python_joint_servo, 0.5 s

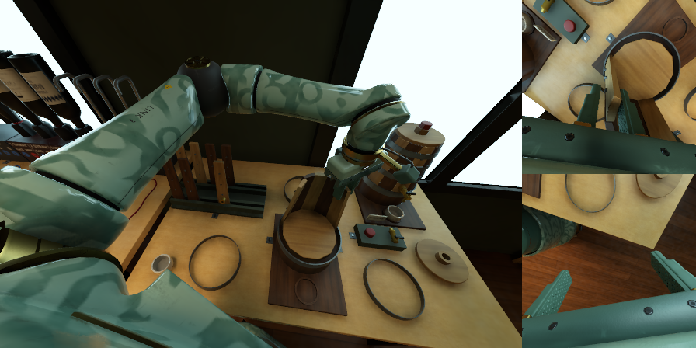R joints 115 79 -96 125 -122 119 132, 373 -358 289, 1 0 -100, 81 -59 1, 110. L joints 107 13 -97 91 -113 96 101, 485 -7 255, 8 -7 -99, -78 61 -11, 24. Torso joints 316. Base. Head 29 45. Camera 146 39 594, 62 34 -71, 49 -87 0
right.servo_j([2.008, 1.386, -1.675, 2.185, -2.132, 2.082, 2.299])
right.gripper.move(0.110)
left.servo_j([1.874, 0.221, -1.692, 1.585, -1.980, 1.675, 1.756])
left.gripper.move(0.024)
torso.move(0.316)
base.move(0.000, 0.000, 0.000)
head.move(0.507, 0.788)

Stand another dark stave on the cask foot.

right.servo_j([2.008, 1.384, -1.675, 2.185, -2.132, 2.082, 2.300])
left.servo_j([1.985, 0.325, -1.675, 1.615, -1.892, 1.754, 1.509])
left.gripper.move(0.040)
